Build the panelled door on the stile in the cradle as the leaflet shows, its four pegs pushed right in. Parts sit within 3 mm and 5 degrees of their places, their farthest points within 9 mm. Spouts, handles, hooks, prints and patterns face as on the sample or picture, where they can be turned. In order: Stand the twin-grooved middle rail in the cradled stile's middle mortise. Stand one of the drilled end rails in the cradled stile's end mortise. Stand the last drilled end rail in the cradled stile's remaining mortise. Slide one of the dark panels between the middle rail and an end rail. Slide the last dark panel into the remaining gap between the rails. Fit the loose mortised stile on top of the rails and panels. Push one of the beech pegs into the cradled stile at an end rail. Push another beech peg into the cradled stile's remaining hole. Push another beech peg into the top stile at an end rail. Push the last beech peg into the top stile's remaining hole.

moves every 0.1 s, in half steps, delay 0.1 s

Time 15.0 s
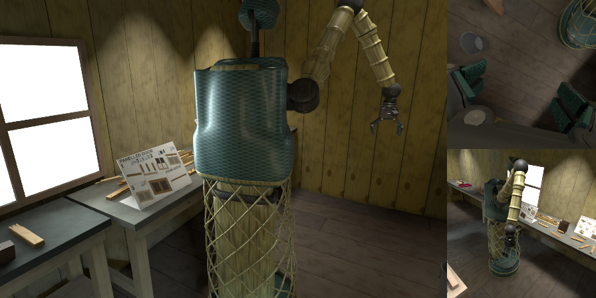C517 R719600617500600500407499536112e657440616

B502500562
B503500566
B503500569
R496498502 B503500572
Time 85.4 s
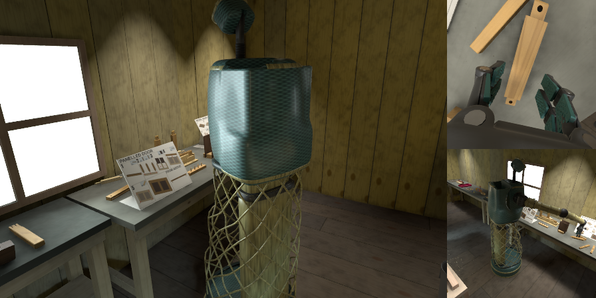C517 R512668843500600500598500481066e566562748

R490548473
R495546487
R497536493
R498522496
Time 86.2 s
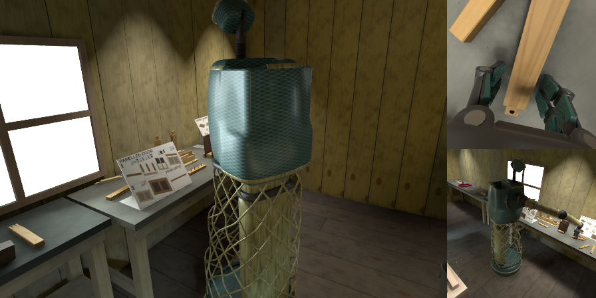C517 R510680839500600500598500481066e565568746

hold
hold
hold
hold
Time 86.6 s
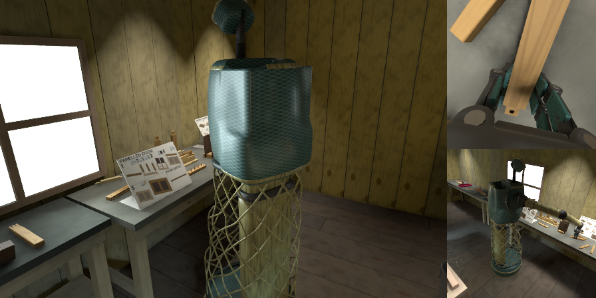C517 R510680839500600500598500481040e565568746

hold
R501482498
R501466496
R504450488506498502500
R504444473513494502500
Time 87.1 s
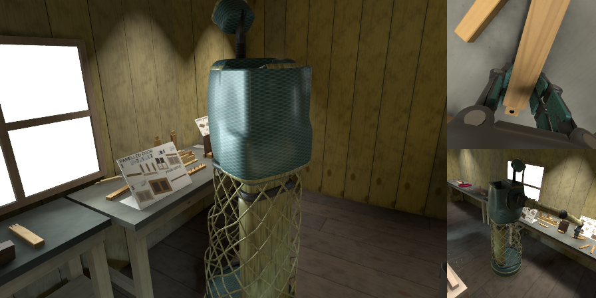C517 R510677838500600500598500481040e567565747

R509440460521490505500
R509444445526488509500e619430491
R511446437530486509500e619440484
R507446431530484509500
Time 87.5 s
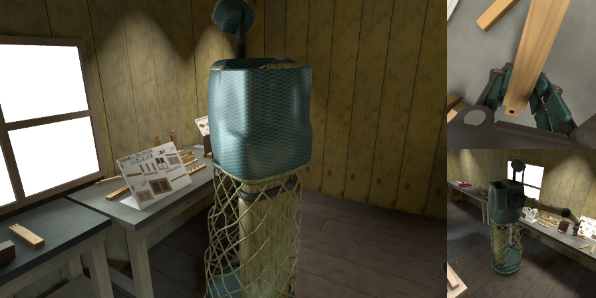C517 R512665831496599515599506488040e588550747

R502448428530484509500
R497452424530484509500
R492454421530484509500
R489456419531482508500
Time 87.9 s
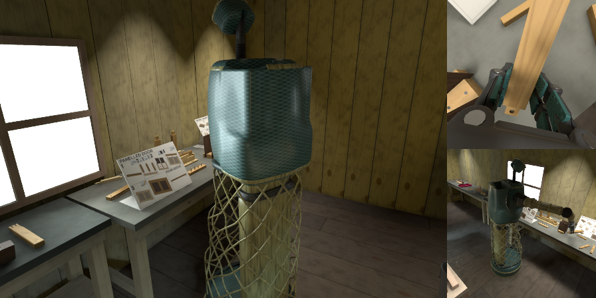C517 R513655816486592537599514502040e610540742

R483462414531482508500
R475464411530482509500
R469468409529480508500
R463474410530480506500e529528484
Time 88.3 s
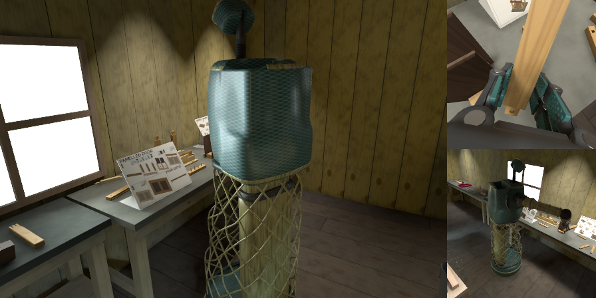C517 R509646797475580555597518519040e624540736

R457480413531480508500
R450482415530480509500
R442486417529480511500
R435490422529480511500
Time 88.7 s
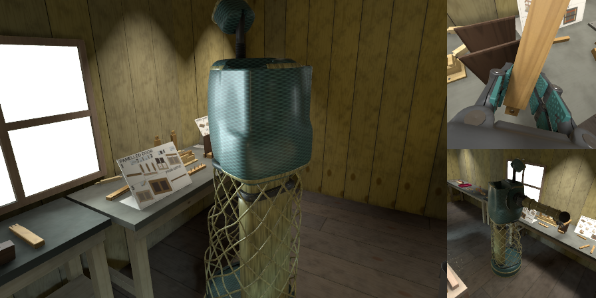C517 R500640778461564567591517537040e628546734

R430494433529478511500
R425496444529478511500
R419500455528478513500
R415500464528476513500
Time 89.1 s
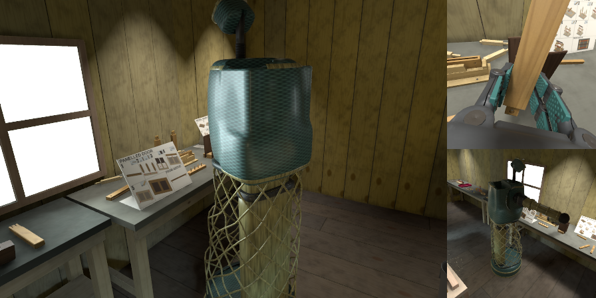C517 R485638763446545571583515554040e620553737

R413502477528476513500
R410504488527478514500
R407506500527478514500
R406508512527478514500
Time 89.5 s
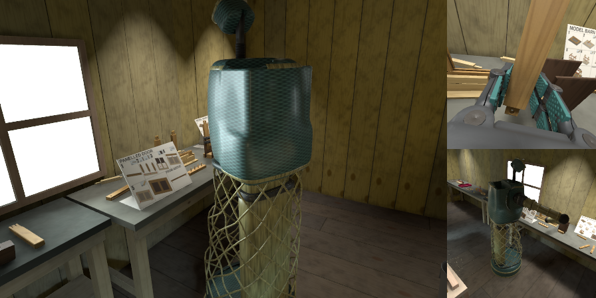C517 R467639757431525568571510569040e607562741

R411508518525478513500
R422506520521480512500
R440504519516486509500
R461504514511492505500
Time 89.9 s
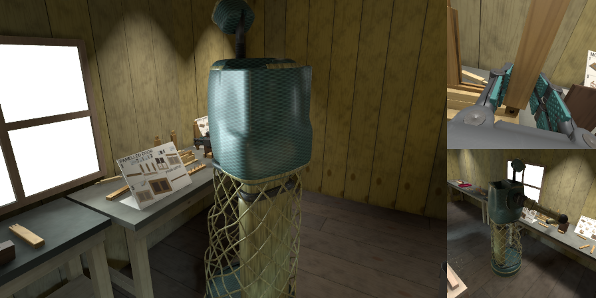C517 R447640760419506558559503581040e592569743

R479500509506496502500
R492500504502498501500
hold
hold
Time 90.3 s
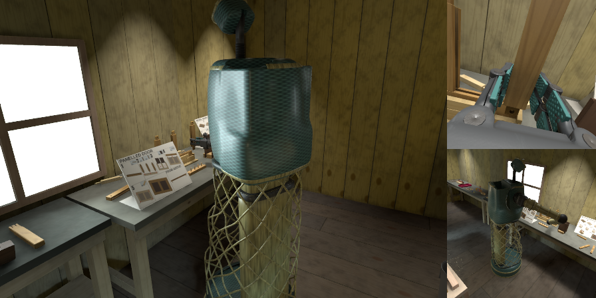C517 R442641762417500555555500583040e587571744

R489498509
R474500519
R460500528
R454502531503500500500e460510504
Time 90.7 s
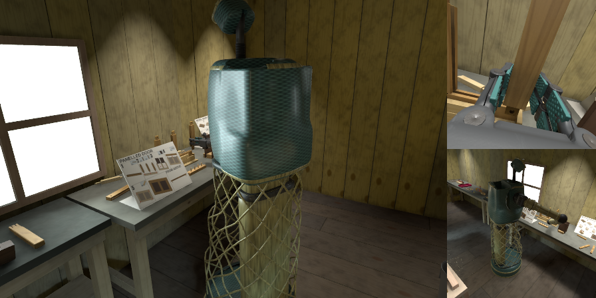C517 R439641764416500555555501584040e585571744

R464508523e467516501
R482516512
R493512503
hold
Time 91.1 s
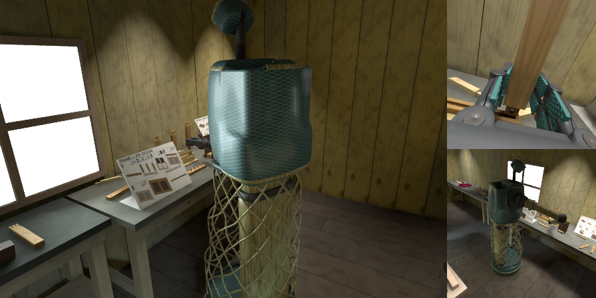C517 R432643769416500555555499584040e578574744

hold
hold
R500498500
R500500500
R500508500
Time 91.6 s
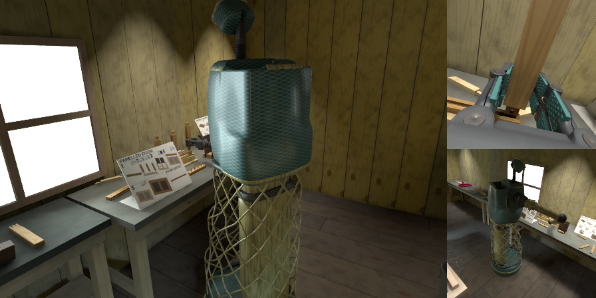C517 R432643769417500555555499583040e578574744

R498516499
R498518499498500499500
R501518498
R501528498
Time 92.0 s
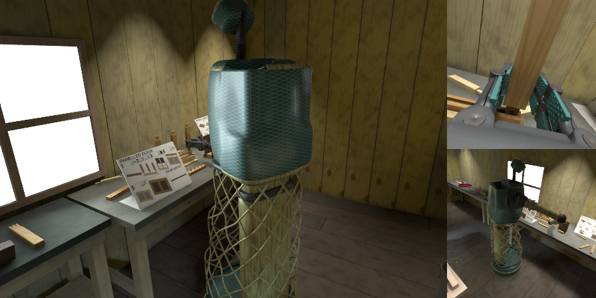C517 R431645769417500555555500583040e577575744

R501536498
R498534499
R501534498498500496500
R501532498
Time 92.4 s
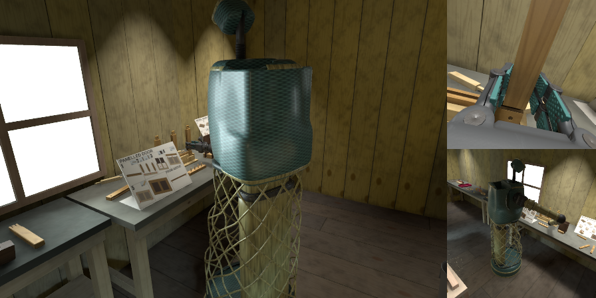C517 R431650769417500555555500583040e576578744

R501530498496500495500
R501524498
hold
hold
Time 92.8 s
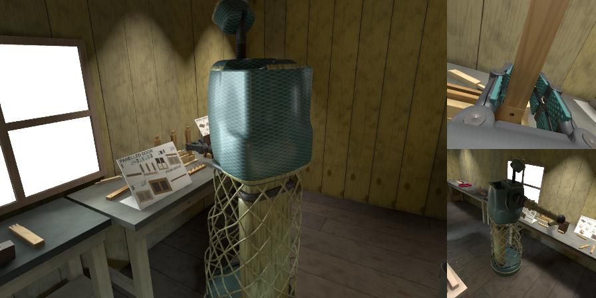C517 R431652769417499555555500583040e575579743

R501516498496500495500
R500510500498500496500
R500504500500500497500
R500500500500500500522
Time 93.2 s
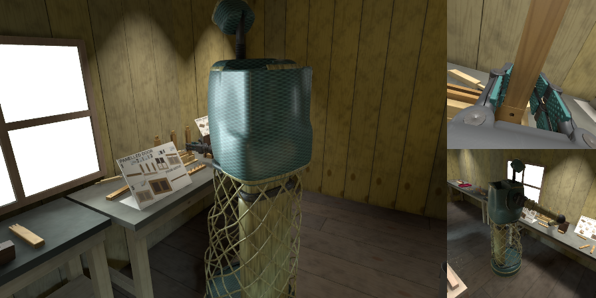C517 R431652769417500555555500583040e575579743

hold
R500498500
hold
hold
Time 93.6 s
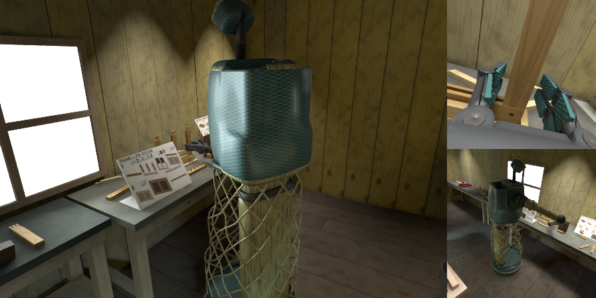C517 R432651770417499555555500583062e575579743

hold
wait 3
R500502497
hold
hold
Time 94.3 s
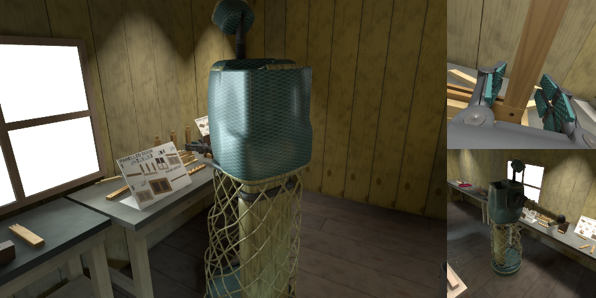C517 R432652769417500555555500583062e575579743

hold
R514500490
R528498481
R542486479493504500500
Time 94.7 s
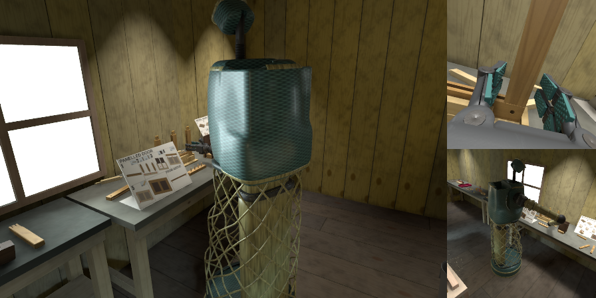C517 R434652768417500555555500583062e576579743

R548470480484506498500
R546456491475510494500
R537446499469512492486
R531442505466514493500
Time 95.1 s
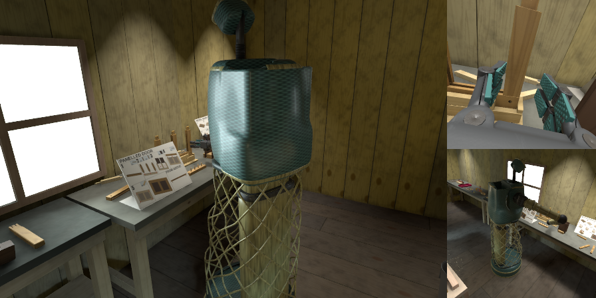C517 R443645765420510559560510579062e587573744

R530446509466514493500
R528452513467516491500
R527458514467516491500
R523464516467518491500
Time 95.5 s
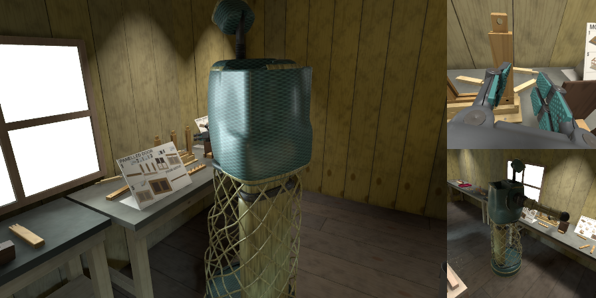C517 R450634767428530563569525568048e595560745

R520468519468518490500
R518474520469520488500
R517478524469520488500
R514484525469522488500
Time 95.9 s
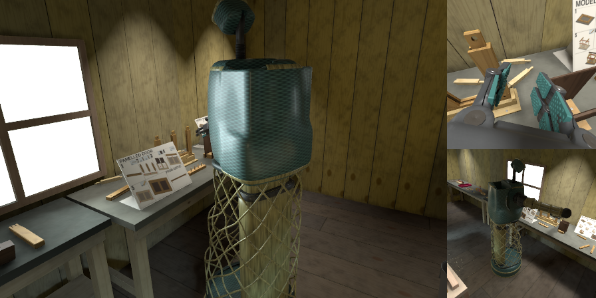C517 R455628771440550562580534550048e597547746

R514486525469522488500
R513488526469522488500
R513492526471524489500
R513496526471524489500
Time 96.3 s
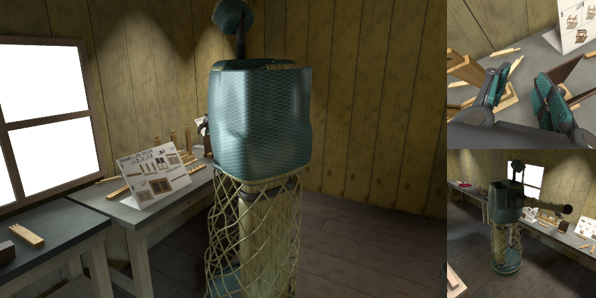C517 R458625777454568557589536528048e594537746

R511498525471524489500
R510498527471524489500e478480504
R510500527471524489500
R510502527471524489500
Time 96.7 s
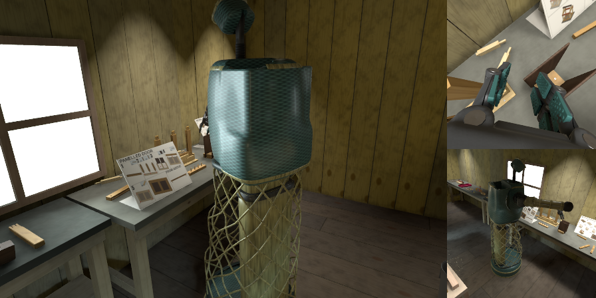C517 R461625783469582548594533504048e590531747

R510502524473524490500
R510502524473524490500
R510504524473526490500
R510506524473526490500
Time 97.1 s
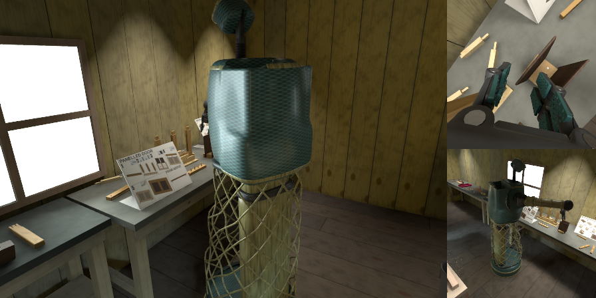C517 R463626788483593533595524481048e584529748

R510506524474526491500
R509506526474526491500
R510506524474524491500
R508506520476522493500
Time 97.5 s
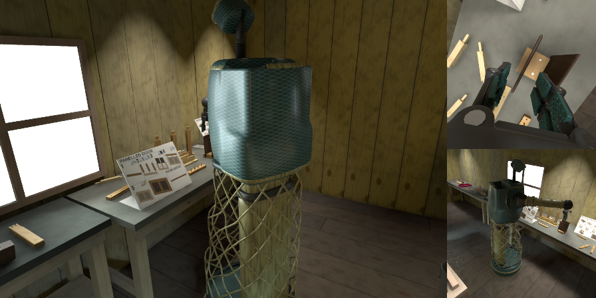C517 R466627794494599516590512459048e577530749

R507506517477520494500
R505504513483516496500
R503502510491510496500
R502502504497506498500
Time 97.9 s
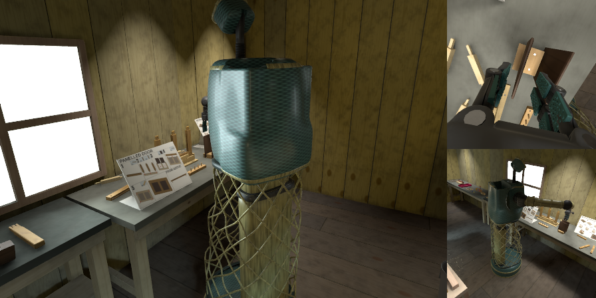C517 R467628798499600501584501446048e572533749

hold
R500498497500500500500
hold
R500502500
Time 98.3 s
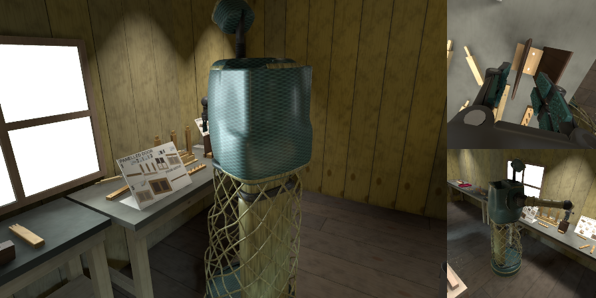C517 R467628798500600500583500445048e571533749

R502516504
R504532505
R502548504e492528501
R500556503e492536501
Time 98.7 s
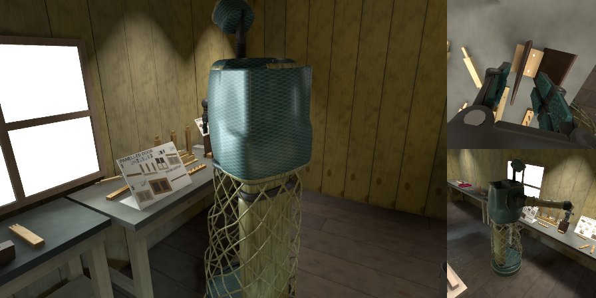C517 R468633799500600500583500445048e570535749

R498550499
R498534499
R500518497
R500506497
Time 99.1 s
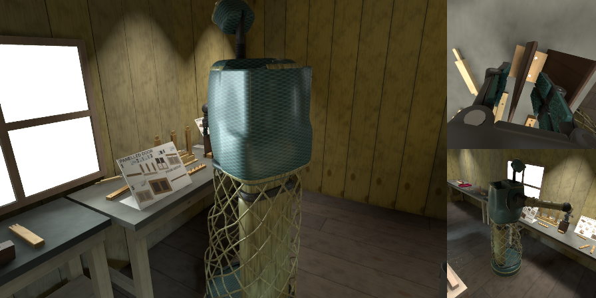C517 R468643799500600500583500445048e568541750

hold
hold
R500498500500498500460
R500498500500498500460
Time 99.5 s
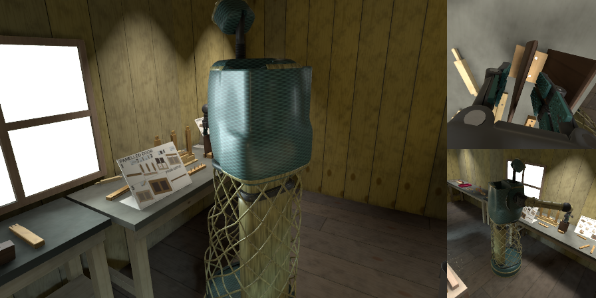C517 R468643799500600500583500445047e568541750

R498498499500500500460
R498500499500500500480
hold
hold
hold
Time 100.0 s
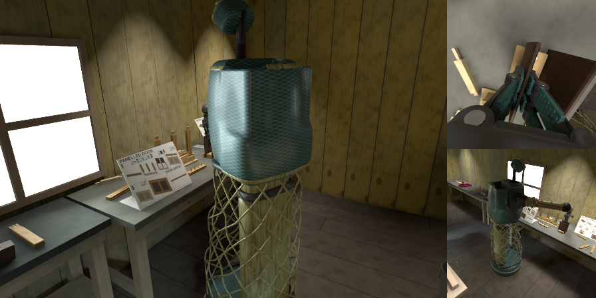C517 R468643799500600500584500445006e568541750

hold
R501484498
R501466498
R498448499
R496438492
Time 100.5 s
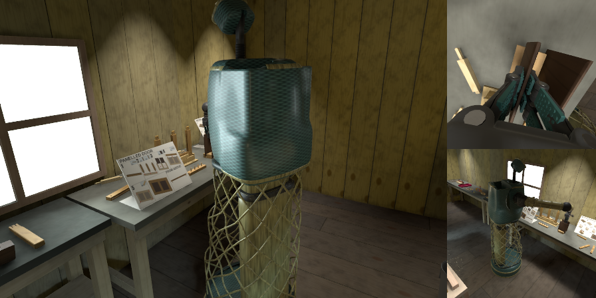C517 R468639799500600500584500445006e569539750

R481432474
R465430456
R457428443
R455426439
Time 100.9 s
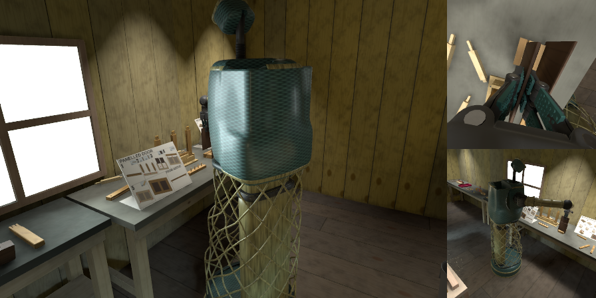C517 R463624793500600500584500445006e570532749

R455424439
R454426440e482470497
R454426440e481468496
R454426440e475460494
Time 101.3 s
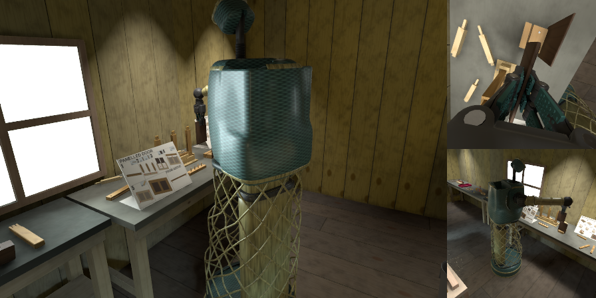C517 R453608779500600500584500445006e567524749

R454424440e473460493
R454424438500502500500e473464493
R454426440
R454428440
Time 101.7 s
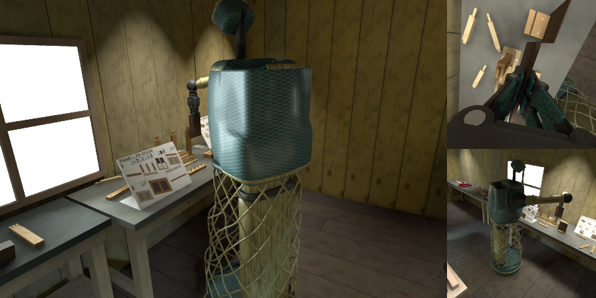C517 R444592766500600500583501445006e562515747

R454428440
R454426440
R461432445
R466442451
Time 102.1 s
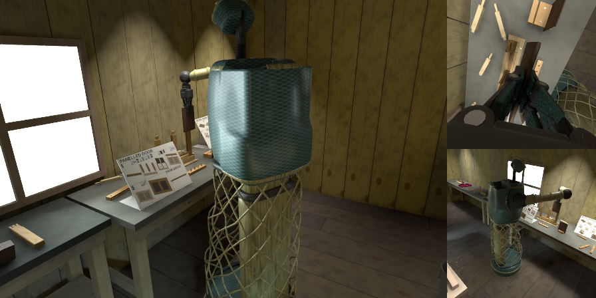C517 R434576754500600500583500445006e554506745

R476460465
R483472478
R491486491
hold
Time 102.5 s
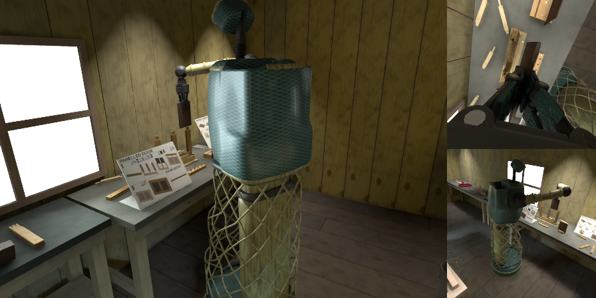C517 R429568747500600500583500445006e549501743

hold
hold
R483500503501500498500
R466502510505500496500e462504495
R450504516508500496500
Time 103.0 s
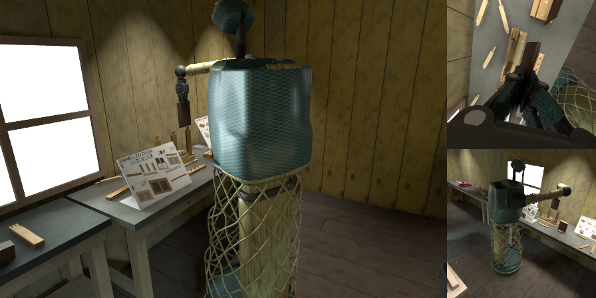C517 R428568748500600500583500445006e547501742

R444506517509498494500
R460516511507498497500
R481526506504500501500
R496530502
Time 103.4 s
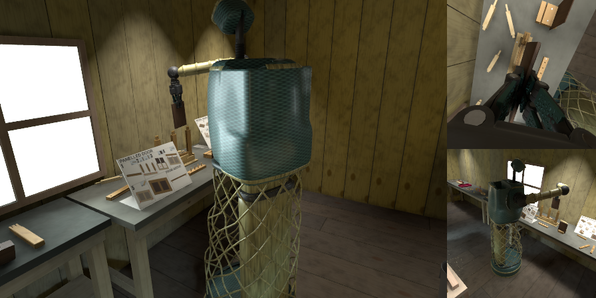C517 R418571751504600505584500445006e535501740

R502528501
R500526500
R498522499
R501516498
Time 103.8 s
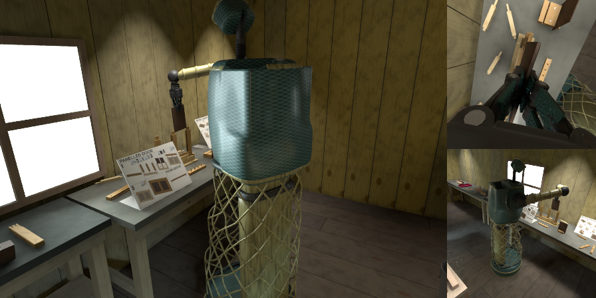C517 R417577751503600506584501445006e535504741

R503512500
R502508501499500502500
R500506503496500502500
R502504504495500504500
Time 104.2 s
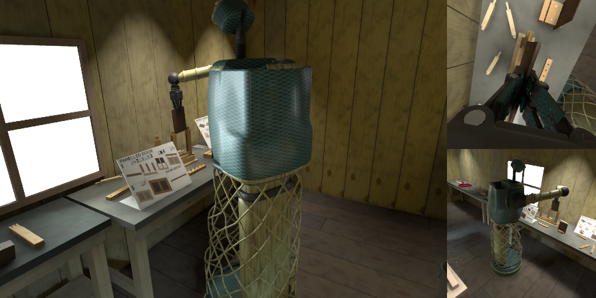C517 R417580751503600506584501445006e535506741

R505506506495500504500
R507512507495500504500
R505518506495500504500
R502512504
